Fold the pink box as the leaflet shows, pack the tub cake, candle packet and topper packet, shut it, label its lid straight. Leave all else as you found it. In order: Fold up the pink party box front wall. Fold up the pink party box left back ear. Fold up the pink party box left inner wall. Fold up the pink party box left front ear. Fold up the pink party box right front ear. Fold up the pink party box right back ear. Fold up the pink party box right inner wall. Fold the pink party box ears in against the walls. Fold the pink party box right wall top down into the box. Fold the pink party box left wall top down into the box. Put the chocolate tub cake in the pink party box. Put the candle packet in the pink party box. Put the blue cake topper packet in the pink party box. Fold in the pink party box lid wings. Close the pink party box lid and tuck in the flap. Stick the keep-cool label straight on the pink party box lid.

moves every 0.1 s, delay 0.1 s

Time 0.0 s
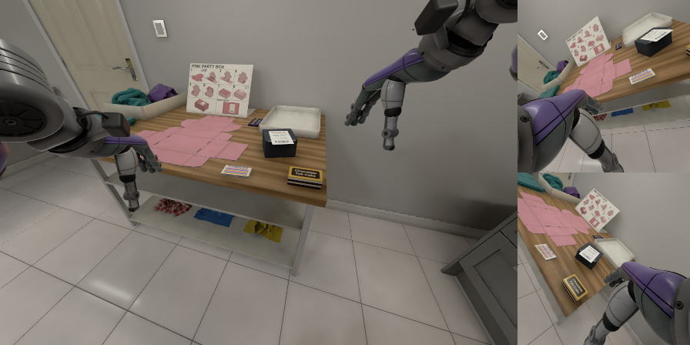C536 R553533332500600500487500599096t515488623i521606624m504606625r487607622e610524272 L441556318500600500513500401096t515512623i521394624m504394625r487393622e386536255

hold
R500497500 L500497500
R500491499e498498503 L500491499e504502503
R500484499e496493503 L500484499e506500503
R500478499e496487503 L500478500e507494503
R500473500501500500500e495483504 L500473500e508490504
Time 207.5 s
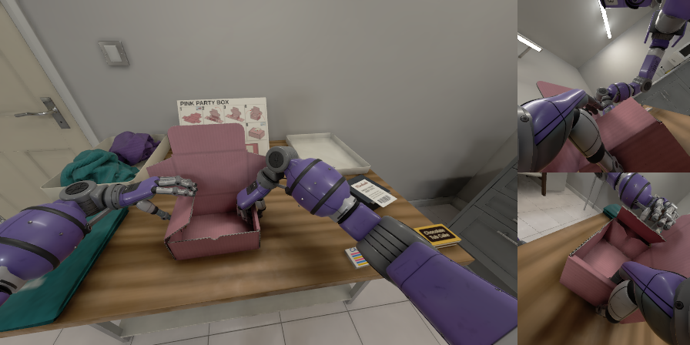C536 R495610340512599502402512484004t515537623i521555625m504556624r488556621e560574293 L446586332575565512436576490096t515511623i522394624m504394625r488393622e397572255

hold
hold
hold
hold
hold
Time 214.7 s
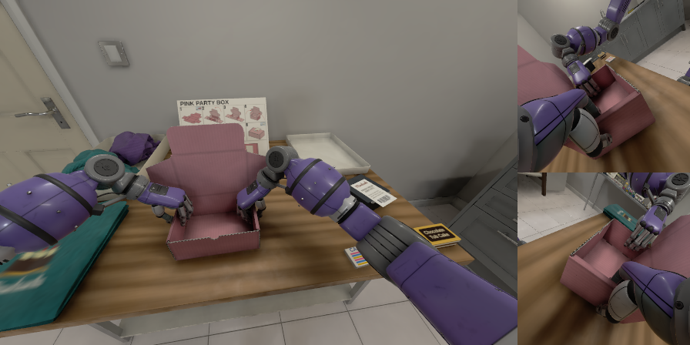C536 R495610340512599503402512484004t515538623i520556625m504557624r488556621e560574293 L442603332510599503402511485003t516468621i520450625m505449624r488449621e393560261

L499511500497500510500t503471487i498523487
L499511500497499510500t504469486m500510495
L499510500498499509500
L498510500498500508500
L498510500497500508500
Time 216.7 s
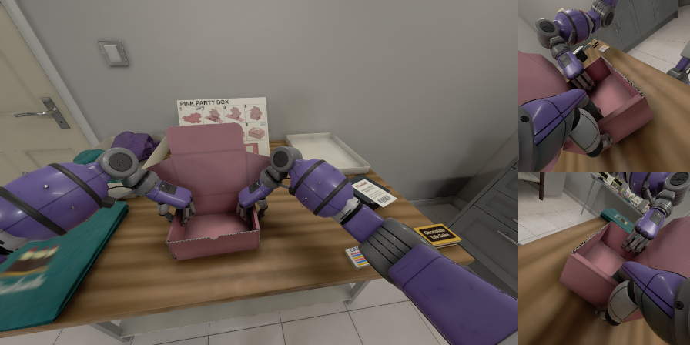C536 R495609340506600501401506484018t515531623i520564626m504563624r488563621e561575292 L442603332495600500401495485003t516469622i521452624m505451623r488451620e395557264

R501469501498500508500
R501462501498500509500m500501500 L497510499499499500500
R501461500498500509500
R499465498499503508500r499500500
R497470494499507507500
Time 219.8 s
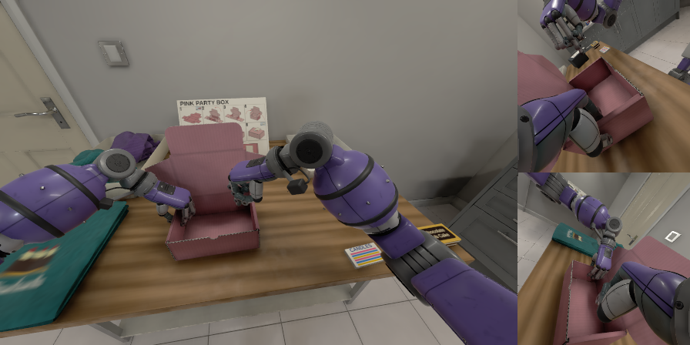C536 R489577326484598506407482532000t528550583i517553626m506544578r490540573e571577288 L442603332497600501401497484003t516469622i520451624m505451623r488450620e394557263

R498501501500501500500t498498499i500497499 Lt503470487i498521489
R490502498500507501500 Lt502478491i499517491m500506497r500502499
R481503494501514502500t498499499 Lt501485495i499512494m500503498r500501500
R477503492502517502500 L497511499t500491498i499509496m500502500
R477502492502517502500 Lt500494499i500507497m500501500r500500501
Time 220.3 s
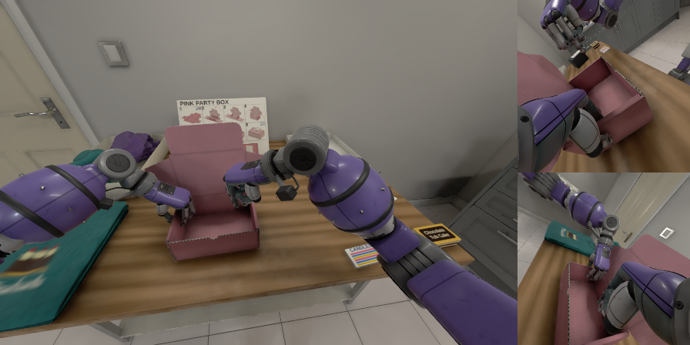C536 R485578325483598509411481542000t522545581i517548625m506543574r490540566e568579287 L442603332497600501401497484004t516470622i520451624m505451623r488450620e394557263

R478502492502517503500 L497510500499500500500t500496499i500506497m499500500
R478502492502517503500 L497508500t501497500i500505498
R477502491503517502500 Lt500497500i499503499r500501499
R477502492503517502500 Lt500497500i499502500m500499501
R477502492502517503500e474501501 Lt500493499i499507498m500505501r500501500
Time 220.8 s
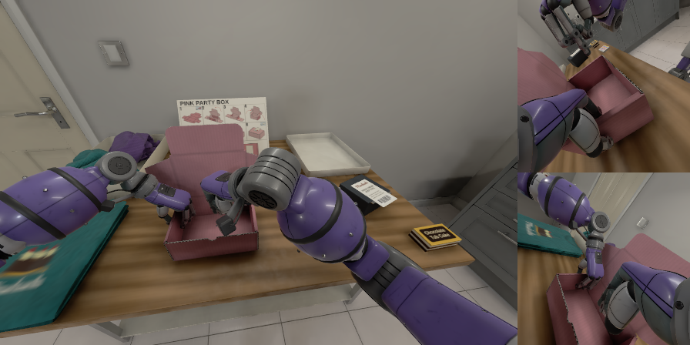C536 R473578321483597518430475567000t521545580i517548625m506543574r490540566e556584286 L442605332497600500401497484006t516472623i521452624m504450623r488450621e395558263

R475503492502517502500e474495505 L499504500500500499500r500500501
R466508493502515501500e464496503 L498506500m501506499
R457513494501513501500e455499497 L497508500500500498500i500505498r500501499
R456516496500511500500e458497496 L497510500r500502499
R461517497500509500500e467490500 L497511500500499499500
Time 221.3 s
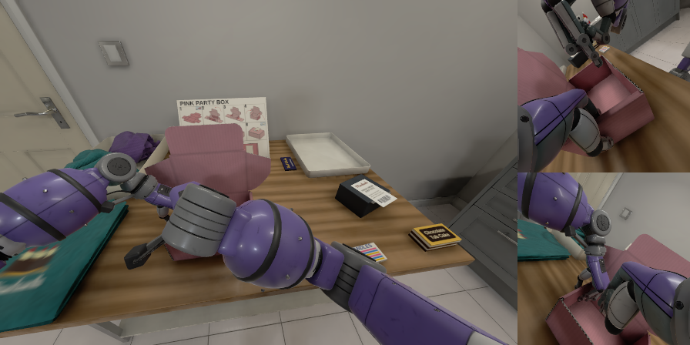C536 R453582317486596526456470585000t521545580i517548625m506543574r490540566e533583286 L442606332499600501401499485005t515472623i521453625m504452625r487451621e394559262

R477518499e487490505 L497509500499499499500r501500500
R492519500500501500500e503494506 Lt501493499
R501516501e508499503
R501512501e506503499 L498505499500500500500
R501511500e505504498 L498505499
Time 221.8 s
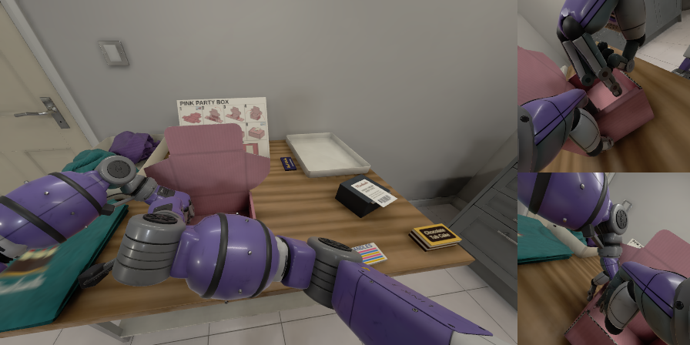C536 R445591316488596527461470587000t521545580i517548625m506543574r490540566e531581288 L442607332500600500401500484005t516473624i521453625m505452625r488451621e395559262

R502510501i500499500
R501506501
hold
hold
hold
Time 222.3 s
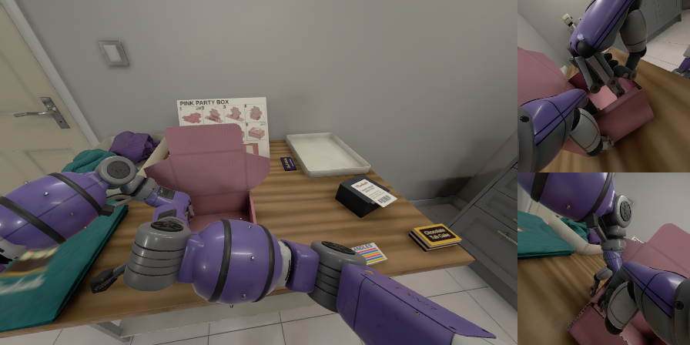C536 R446595316488596527461471587000t521544580i517547624m506543574r490540566e532582287 L442607332500600501401500484005t515473624i521453625m505452625r488451621e394559262

hold
R500500500
Li499503499m500504498r499500500
R500500500
R500500500
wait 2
R499491501
R498483501500501500500
R495487500e492491505
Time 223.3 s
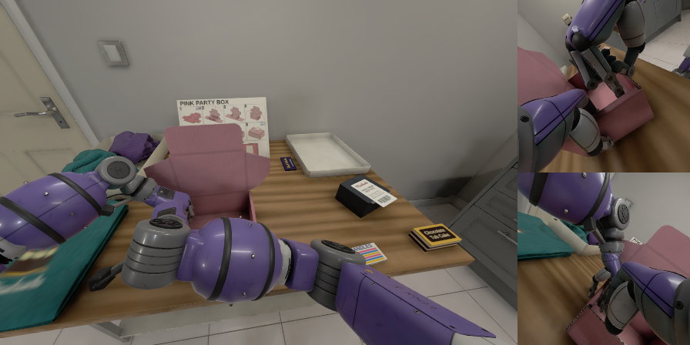C536 R446592316488596527461470587000t521544580i517547624m506543574r490540566e532582287 L442607332500600501401500484005t515473624i520453625m504453625r487451621e394560262

R493498499e495492505
R495505499e499494504
R499509500e503497503
R501513501i500501500e505501501
R502516501
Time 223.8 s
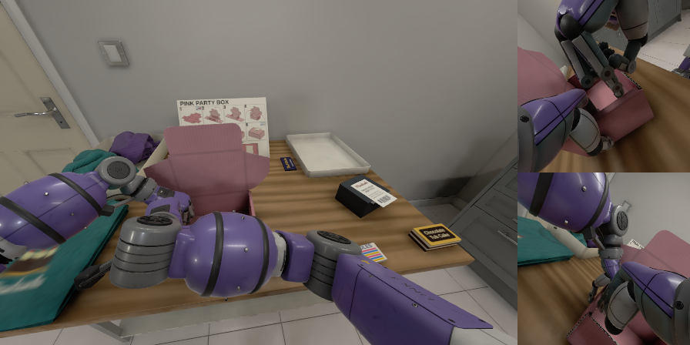C536 R444590316487595528462469587000t521544580i517547624m506543574r490540566e530578290 L442607332500600501401500484005t515473624i520452625m504452625r487451621e394560262

R502516501i500502501
Lt502492498m500505497
Ri499503501
Ri500502500
hold
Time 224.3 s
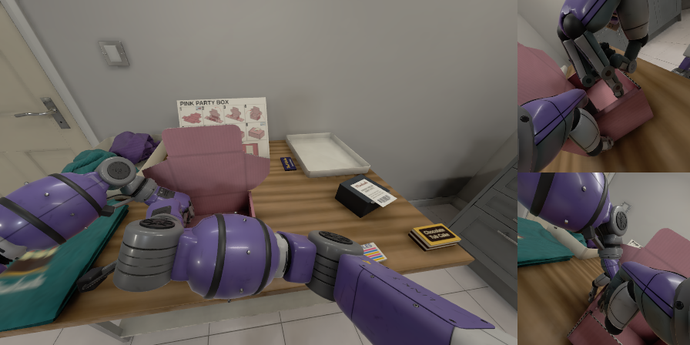C536 R444591316486595528462468587000t521544580i517548624m506543574r490540566e531578290 L441608332500600501401500484005t515472624i520452625m503452625r487451621e394560262

Ri500502501
Ri500501500
Ri499502501 Lt503488497i500506498m501507497r501501500
R501515502i499503501 Lt504480494i499510496m501509495r501502499
R502516502 Lt504478493i499511495
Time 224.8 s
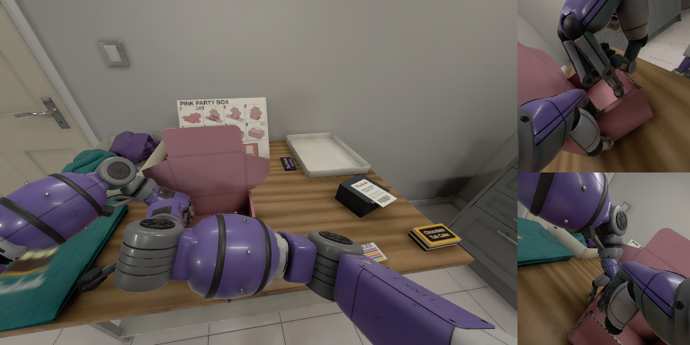C536 R444591316486595529462468587000t521544580i517548624m506543574r490540566e531578290 L441608332500600501401500484005t515472623i521453625m502452625r488451621e394560262

R502518502i499502501 Lt504476492m503511494
hold
R502519503 Lr500501500
hold
Ri500501500
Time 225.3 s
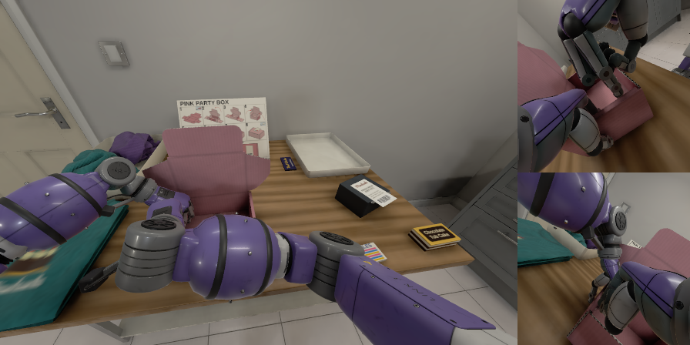C536 R444591316486595529462468587000t521544580i517548625m506543574r490540566e531579290 L441608332500600501401500484004t516471623i522453625m503452625r488451621e394560262

Lt504477493i497512495m502512493
hold
Ri499504501
Li501511496
Ri499505502
Ri500499500 Lt503486496i502506498m500507496
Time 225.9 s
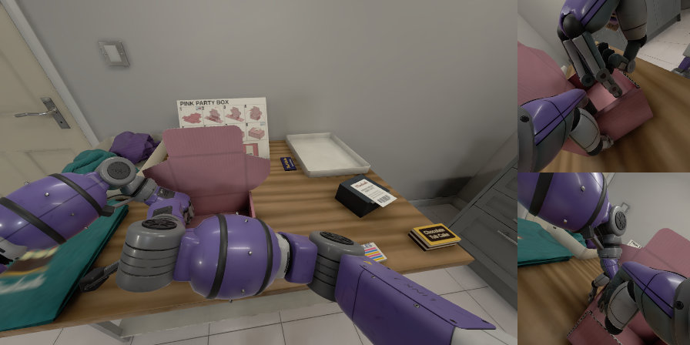C536 R444591316486595529462468587000t521544580i517549624m506543574r490540566e531579290 L441608332500600501401500484004t515471624i518452624m505452625r488451622e394560262

Ri499503501 L498503501t500497500i500501500m500501500r500501500
Ri499500500 L497503501t500501500i499499500m500499500r500499500
Ri500501500 L496503501500500499500t500501500i499499500m500499500r500498500
Ri500499500 L495503501t500502499i499498500m500498499r500497500
Ri500498499 Lt500502499i499494501m500498499r500497500
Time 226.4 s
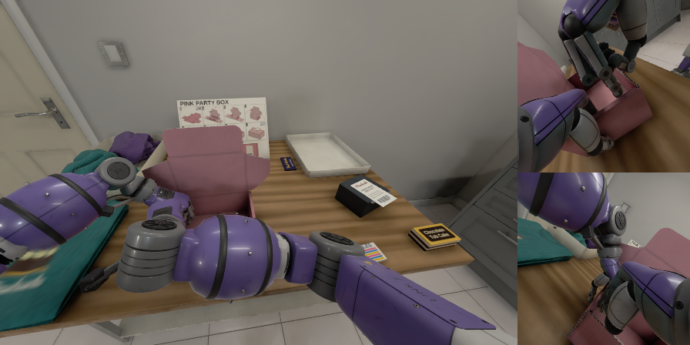C536 R444591316486595529462468587000t521544580i517549625m506543574r490540566e531579290 L441608332501600501401501484008t515473624i518451625m506450626r488449622e394560262

R502518502 L495503502t500506500i498487500m500489500r500489500
L495502502499500499500t500509501i500477499m500486500r500484500
R502514502 L496496502t500506501i502481499m499489500r500487500
R501506502i500497499 L498481501500500498500t500501501i501489500m499491500r500492500
R502495502 L498468501501500497500t500497501i502498501
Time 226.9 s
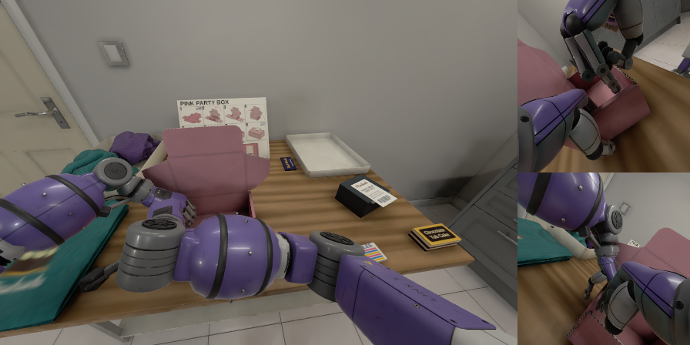C536 R444591316486595529462468587000t521544580i517549625m506543574r490540566e532579290 L440608332502600500401502484032t515481624i518433624m505435626r488434622e394560262

R507483501 L499462501501500496500t500496500i502501500r500498500
R513474500i500500501 L498462498500500495500t500496500i502501500e493485497
R522475500498501499500 L495465494500498496500
R531480500496503498500i500502501e516492508 L489470489500494498500t500498500
R542486500495504497500e526491510 L481474483500490500500
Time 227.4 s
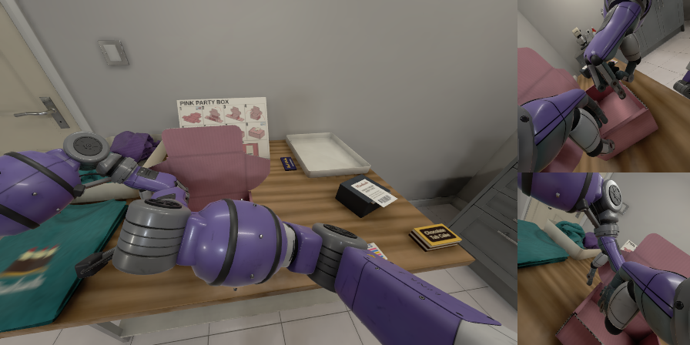C536 R450582316488596526462471588000t521544580i517547624m506543574r490540566e533575292 L439589331509600502402509483031t515477625i521430625m504431626r488430622e391553260

R548492500494505497500i500501500e537484514 L476479478500488501500
R551495501493505497500e543481513 L475484476499488502500
R552497503493505497500e544488506 L475486477499489502500
R550500505495503498500e544498497 L478492479499491501500
R551501506496503499500e547501492 L478496479499493501500
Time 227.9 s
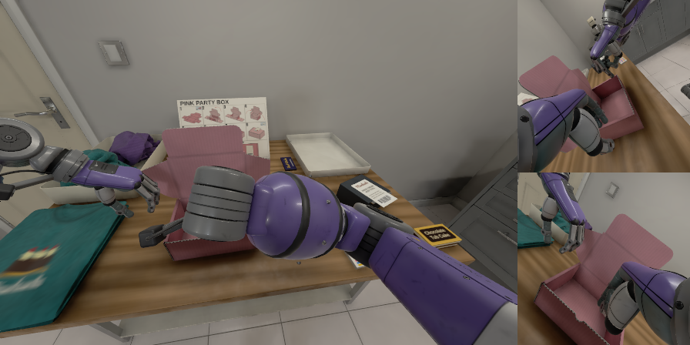C536 R476577316494598517469482593000t521544580i518548624m506543574r490540566e553569297 L426577320506600503407506463031t515476625i521430625m504431626r488430622e380546244

R552502507496503499500e549500488 L477498479498493501500
R551502507497502498500e549498485 L477498479499493501500
R552502507497502498500e550496481 L477497479499493501500
R550502507496502499500e548494478 L478497480499493501500
R551502508496503499500e549491475 L477497479499493501500
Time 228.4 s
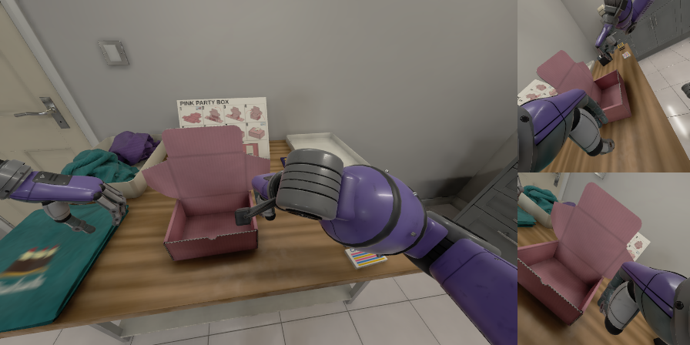C536 R507578320497599510473489596000t521544580i518548624m506543574r490540566e585567287 L413575307503600502414504449031t515476625i521430625m504431626r488430622e374538224

R550502507497503499500 L478498479499493501500
R552502507497502499500 L477497479499493501500
R552502507497502499500 L477497479499493501500
R551502507497502499500 L478497480499493501500
R550502507497502499500 L478497480499493501500
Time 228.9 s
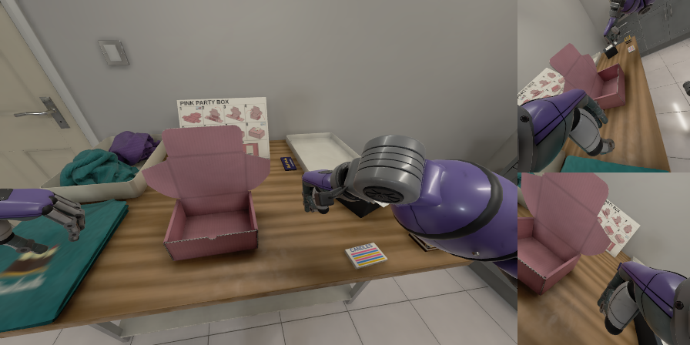C536 R532579323499600505476495597000t521544580i518548624m506543574r490540566e605561273 L401574297501600501421502439031t515476625i521430625m504431626r488430622e373531211

R551501507497503499500 L477498479499493501500
R542501506498502499500 L481498482499494501500
R524500504499501499500 L489498490
hold
hold
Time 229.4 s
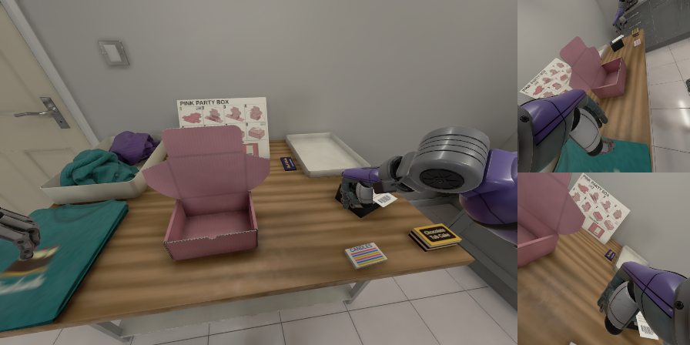C536 R555579326500600501479499598000t521544580i518548624m506543574r490540566e618549257 L391572287500600501428500431031t515476625i521430625m504431626r488430622e375524200

hold
Rt500500501i499502501
Rt499499513i499514503m500500508r500500503
Rt497485535i500533504m498509529r500497518
Rt495458541i502541501m498535545r498519545
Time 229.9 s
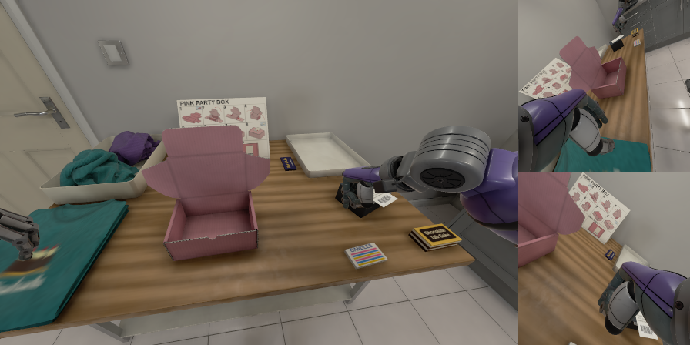C536 R555579326500600501479500598000t521545584i517553626m506543576r490540567e618549257 L391572287500600500428500431031t515476625i521430625m504431626r488430622e375524200

Rt495448527i503539498m498560539r497552551
Rt498462508i504529495m500544520r498566532
Rt499482499i503518496m501525503
Rt500493498m500511499r500519498
Rr500506498
